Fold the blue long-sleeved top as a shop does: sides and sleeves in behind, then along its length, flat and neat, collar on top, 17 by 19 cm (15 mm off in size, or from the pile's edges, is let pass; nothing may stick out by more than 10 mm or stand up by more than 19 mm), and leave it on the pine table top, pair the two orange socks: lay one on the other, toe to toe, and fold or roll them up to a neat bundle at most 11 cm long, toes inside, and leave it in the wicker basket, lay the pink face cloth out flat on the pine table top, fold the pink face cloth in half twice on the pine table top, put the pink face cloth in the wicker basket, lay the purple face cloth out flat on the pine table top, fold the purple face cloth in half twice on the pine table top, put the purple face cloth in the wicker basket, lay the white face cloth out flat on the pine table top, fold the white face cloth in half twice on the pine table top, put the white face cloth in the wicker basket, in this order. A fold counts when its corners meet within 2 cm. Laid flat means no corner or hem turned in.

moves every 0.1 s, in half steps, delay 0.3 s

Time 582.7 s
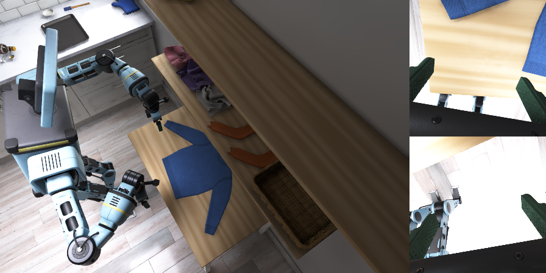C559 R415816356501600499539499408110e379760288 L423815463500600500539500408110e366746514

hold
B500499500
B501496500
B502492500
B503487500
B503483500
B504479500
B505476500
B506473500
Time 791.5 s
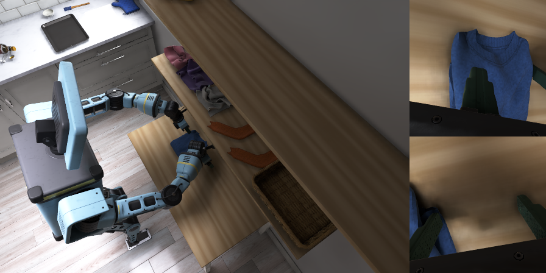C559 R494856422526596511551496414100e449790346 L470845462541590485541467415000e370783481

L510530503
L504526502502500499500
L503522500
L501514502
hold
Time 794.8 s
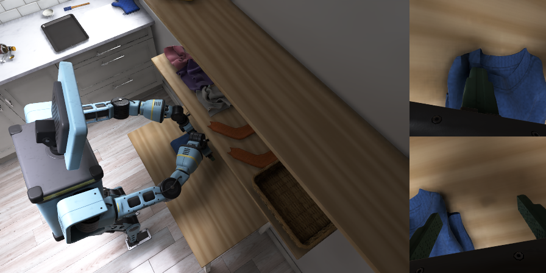C559 R496847430527595511551496414100e449785353 L476855464543589486540467414000e377787469

R501526502
R501526502
R501524502
R500516500
hold
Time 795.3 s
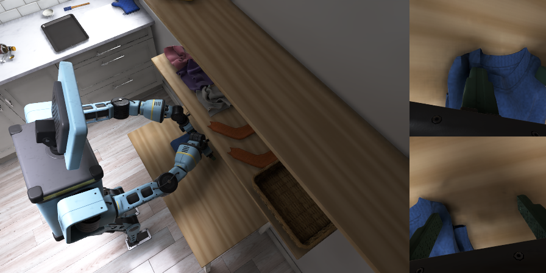C559 R498854433530594512551495414100e444786360 L476855464543589486540467414000e377787469

R500506497500500500500
hold
hold
hold
hold
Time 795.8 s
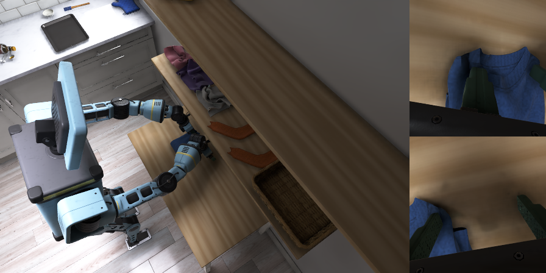C559 R498856433530594513551496414100e443787361 L476855464543589486540467414000e377787469

R502504496
R504504492 L503504498
R506504488 L502504496
R508504487 L502504496
R508504487 L502504496
R506504488 L504504495
R505502489 L502504496
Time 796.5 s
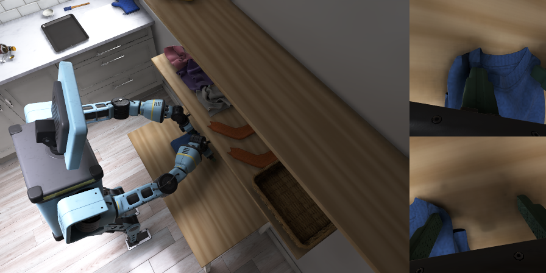C559 R498856432530594514551496414101e444788359 L476855464543589486540467414000e378787468

hold
hold
hold
hold
R502504499
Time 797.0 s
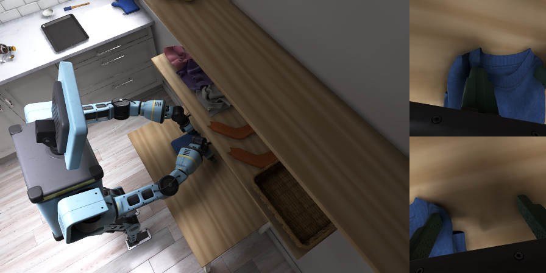C559 R499855430530594513551496414100e445788357 L477855463543589486540468414000e378787468

R502494499499500498500 L499494498502500499500
R500474497501500494500e518492474 L497476500502500496500
R495458494504500495486 L494460499502500493500
R485454489 L483454497e476480545
R463458480502498503473 L461456491500500500500
R438458466501498509500 L437458484498500504500
R424462457498498511471 L423460479497498510500
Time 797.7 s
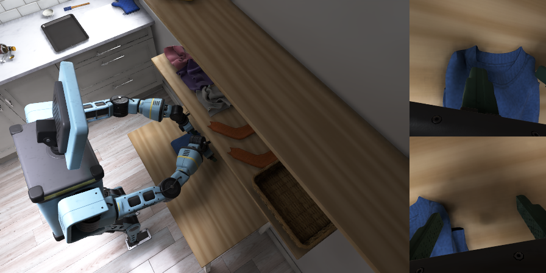C559 R499850429533593515551496414091e449787352 L476850463545588488539468414000e375786473

R422460458497498512500 L420458479499498513500
R423460459495500516479e514492458 L422460478504498519500
R426460463491500519500 L423462479509496526500
R428460469489500518485 L425462478510496530500e501460514
R427460471489500518500 L425462478511496532500
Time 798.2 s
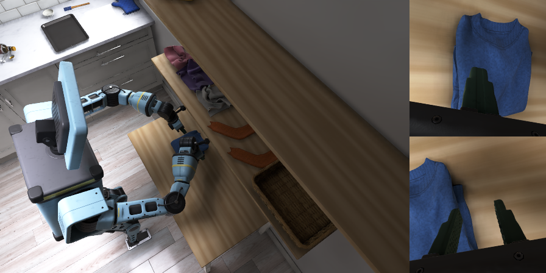C559 R483839420527595515552499415044e454787336 L459838459541590488542470414000e363782488

R427460474489500518485 L425460475512494533500
R425460475489500518500 L424460474512494533500
R444470481491500514500 L443470480509496526500
R474486492 L473486490
R493498500498500504500 L493498498501500504500
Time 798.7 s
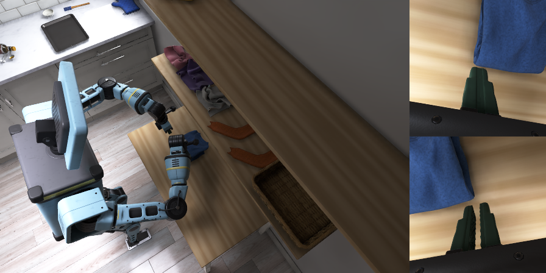C559 R463827412511599507552500415001e456785332 L438827452516599498551490414000e362772492

hold
hold
hold
L502500499
L502500499
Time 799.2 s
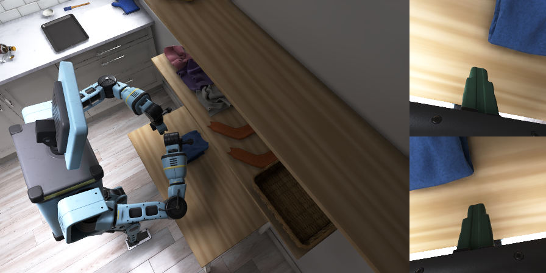C559 R455823409505600503552500415000e456785332 L430823450505600503553500415000e363770492

hold
hold
R501490502 L502490499e499504496
R503470500502500499500e481496504 L503470500502500499500e493512483
R504452502502500496500e465492506 L503452500502500496500e485510469
R498452501e456482507 L500452500e481504460
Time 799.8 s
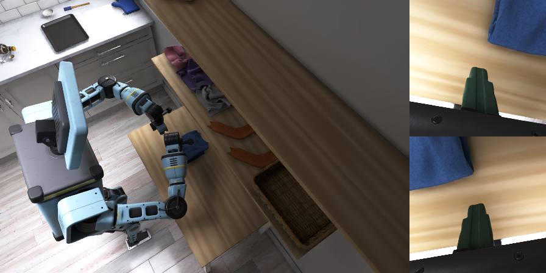C559 R455823409505600503552500415000e456785332 L431823450505600503553500415000e363770491

R497470500e453486507 L497472500e483508456
R499496498498500504500e459506508 L498496497500500503500e488524457
R499514498e471522508 L496516498499500506500e495538469
R499514498498500501500e489520505 Le501528487
hold
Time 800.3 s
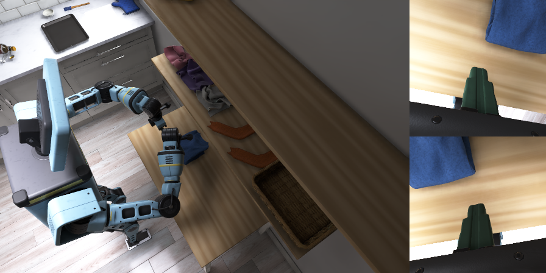C559 R456812410506600504552500415000e447781334 L431812450507600503553499415000e360772483

hold
hold
R506460501506500491510e522466489 L505460504506500491510e498462521
R510420503511500482511e541430478 L508418507510500480511e498424538
R512400503513500478500e542410477 L509400509513500478500e498426531
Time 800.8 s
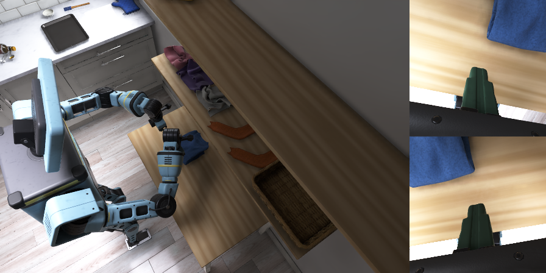C559 R455814409504600503552500415000e444784335 L431814450504600503553500415000e359777479

R511410502513500481506e536408478 L510410510512500479506e499446518
R516410505513500481500e530408480 L514410512512500479500e499436518
R520408507513500481505e521420487 L515408514513500481505e499432516
R518410507510500483500e514424492 L515408514510500483500
R518410507508500487504e509432499 L517410513508502487504
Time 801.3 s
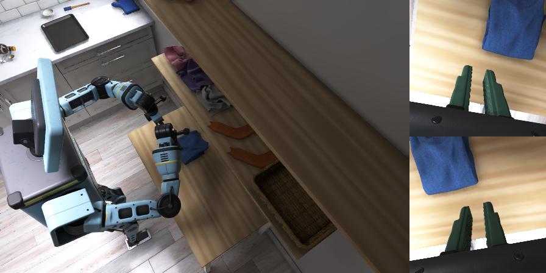C559 R458795410520597512552500415017e452766331 L432795451520597512553500415017e359762485

R524410510507500490500e502444506 L519410516507502490500e503432500
R527412513504500492504e499448513 L523412518504500492504e503428498
R531412515502500493500e497432512 L528412522502498493500e509442491
R535416517502500493504e494434512 L531416522502500493504e514452485
R539414519504500492500e490444517 L533414525505500494500
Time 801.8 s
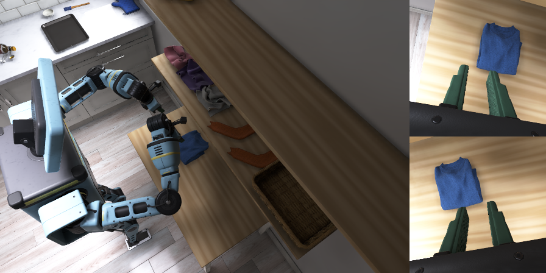C559 R463770412534592521552501415026e456747329 L437770455534592521552500414026e359745488

R536420518505500494500e490454520 L532420524505500494500
R524452512 L521452515
R508486504 L508484504
hold
hold
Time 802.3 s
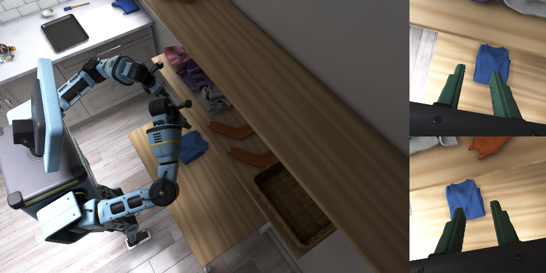C559 R473746417539589524552500415034e453731334 L445746462539589524552500415034e363731484

hold
hold
R500500500 L498502501
hold
hold
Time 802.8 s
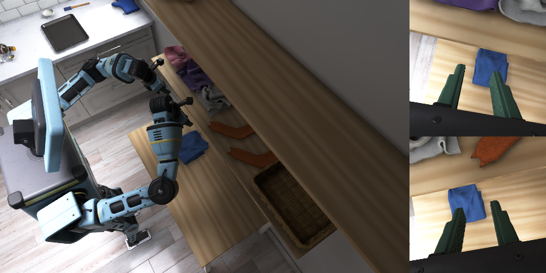C559 R474744417540588525552500415034e453730335 L446744462540588524552500415034e363729483

hold
B500499500
L501500502 B500495500
B500490500
B500484500
B500479500
B500475500
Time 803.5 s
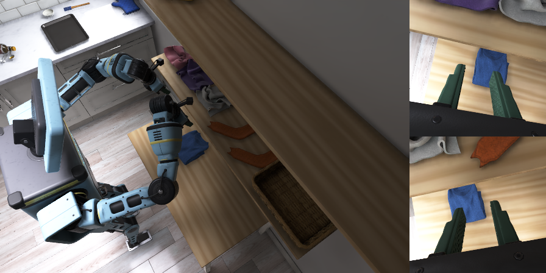C559 R474744417540588524552500415034e454730334 L446745462540588524552500415034e363730482

B500472500
B500469500
B500467500
B500465500
B500464500
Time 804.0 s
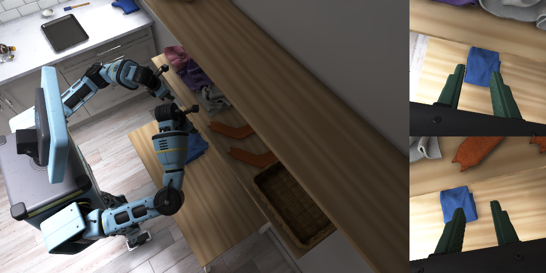C559 R480744407540588524552500415034e460730324 L453745452540588524552500415034e370730472

B500465500
B500466500
L498500501 B500467500
B500470500
B500474500
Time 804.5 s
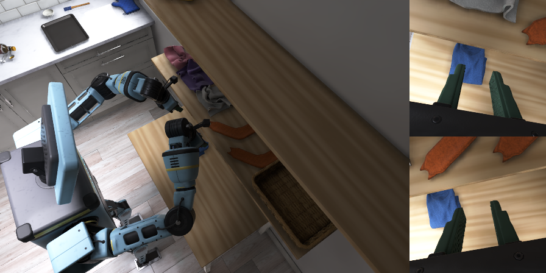C559 R490744390540588525552500415034e470730307 L463745435540588524552500415034e380730456

B500477501
B500481501
B500486500
B500492499
hold
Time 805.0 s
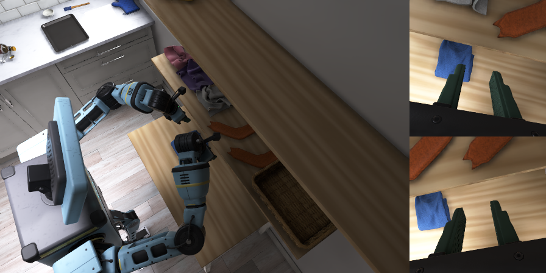C559 R499744376540588525552500415034e478730294 L471744421540588524552500415034e388730442

hold
hold
hold
hold
B501500500
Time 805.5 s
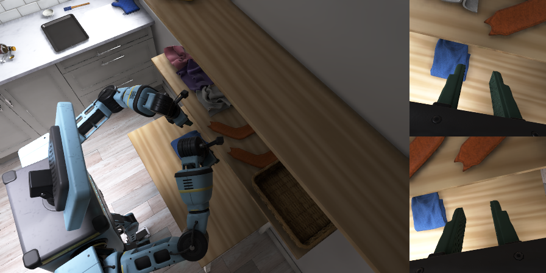C559 R501744373540588525552500415034e480730290 L473745418540588524552500415034e390730439

B508504500
B521510500
B534516500
B544521501
B548523501
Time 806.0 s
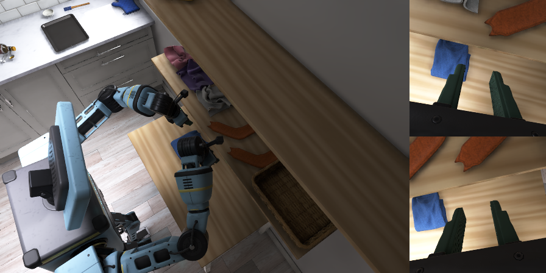C559 R501744373540588525552501415034e481730292 L473744418540588525552500415034e391730440

B547522500
B540519500
B528513500
B514507500
hold
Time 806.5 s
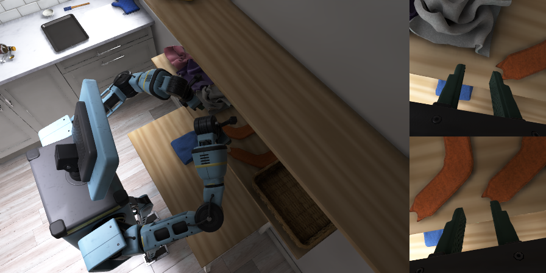C559 R516745397540589524552500415034e495730313 L488745442540589524552500415034e404730461

hold
hold
hold
hold
hold
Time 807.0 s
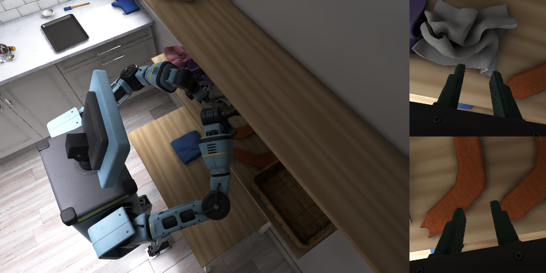C559 R520744403540588525552500415034e500730320 L492744448540588524552500415034e409730469

hold
hold
hold
R506500501 L503500498500502500503
R528500494498504497500 L510502480500514500500
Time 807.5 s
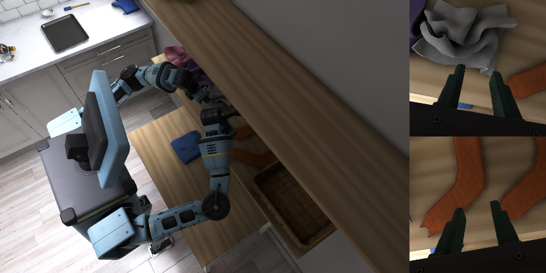C559 R520744403540588525552500415034e500730320 L492745448540588524552500415034e409730469

R551500488498506494500 L515502459500528500504
R561504485498506494500 L521502450500532500500
R562506487497508492497 L524504448500534500500
R561506488497508492500 L521506450500532500500
R557506490497508492500 L521508450500532500505
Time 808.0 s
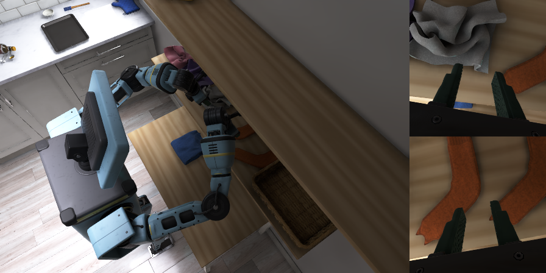C559 R526744402542588523550498414034e500729320 L494745444542588520543500410040e410730468

R556508489497508492500 L522508449500534500500
R555510490499508491500 L524510448500534500503
R553512491499508491500 L526510451500532500500
R551512492497508492500 L527510448498532501500
R551512492498506494500 L527512448498532501500
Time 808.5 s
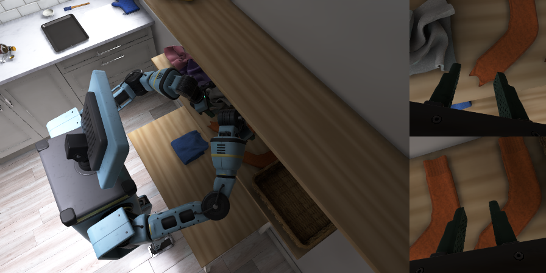C559 R542746399549585517543493410031e500730320 L500746430547588506512500401045e415732463

R549512492499504496500 L526512451500530500500e518502474
R544514493499502496500 L528516450499526498500e519502471
R544518495 L528518450499524498503
R544522495 L529524449500524500500
R542530497 L529528449500522500500
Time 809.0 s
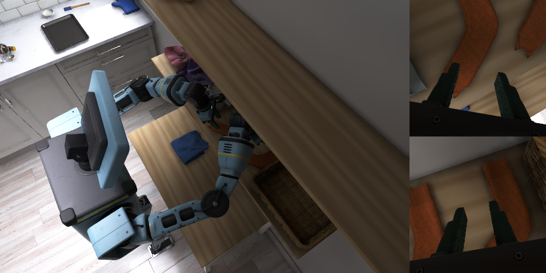C559 R556750396555583512537489408031e499731323 L507749416546589491482500402048e422734456

R542530497 L530532446500522500500
R539530496 L531534448500522500500
R535530497 L531536448500522500500
R533530498 L529534452500520500500
R522520499 L518520470502512499500
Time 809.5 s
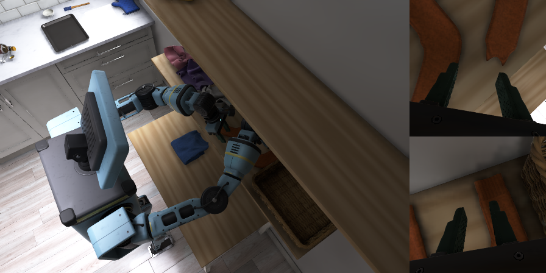C559 R568756395556582512537488408031e498733326 L516756401543588481460500408051e428736445

L506506491
L500500500499500498500
L500500503
R500502500
R503510500 L502508499
